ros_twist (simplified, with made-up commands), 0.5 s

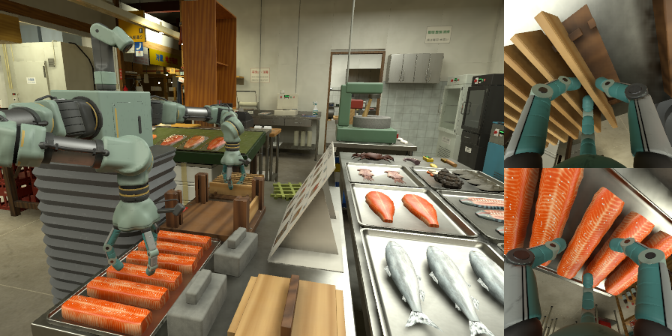R 360 -366 60, 0 0 -100, 0 -100 0, 70, tips 0 -44 147, 37 21 147, -37 21 147. L 378 272 53, 0 1 -100, 1 -100 -1, 25, tips 0 21 147, 18 -10 146, -18 -10 146. Base. Camera 743 -902 427, -23 94 -24, 97 24 1

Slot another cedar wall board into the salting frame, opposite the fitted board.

right_twist: {linear: {x: 0.000, y: 0.000, z: 0.000}, angular: {x: 0.00, y: 0.00, z: 0.00}}
right_gripper: {position: 0.070}
right_thumb: {thumb_x: 0.000, thumb_y: 0.000, thumb_z: 0.000}
right_index: {index_x: 0.000, index_y: 0.000, index_z: 0.000}
right_middle: {middle_x: 0.000, middle_y: 0.000, middle_z: 0.000}
left_twist: {linear: {x: 0.000, y: -0.002, z: -0.001}, angular: {x: 0.00, y: 0.00, z: 0.00}}
left_gripper: {position: 0.010}
left_thumb: {thumb_x: 0.000, thumb_y: -0.012, thumb_z: 0.000}
left_index: {index_x: -0.007, index_y: 0.004, index_z: 0.000}
left_middle: {middle_x: 0.010, middle_y: 0.006, middle_z: 0.000}
cmd_vel: {linear: {x: 0.000, y: 0.000}, angular: {z: 0.000}}
